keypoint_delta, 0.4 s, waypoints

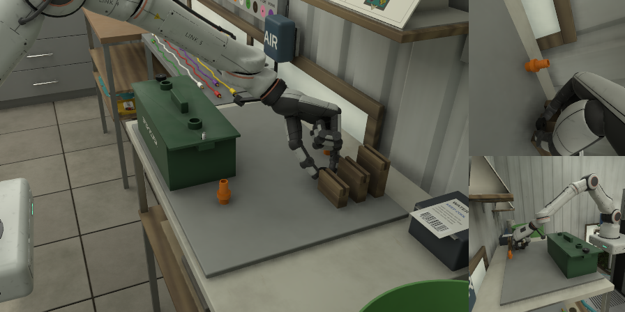R 202 564 870, 26 81 -53, 91 -3 41, 11, tips 22 45 176, 22 91 177, 9 63 90, -14 59 80, -31 59 73. Base. Camera 612, 0 52 85, 100 0 0

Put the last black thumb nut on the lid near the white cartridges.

R443449518511500505491500497t501508498i501493498m500501499r500501499l501500500 B500500500
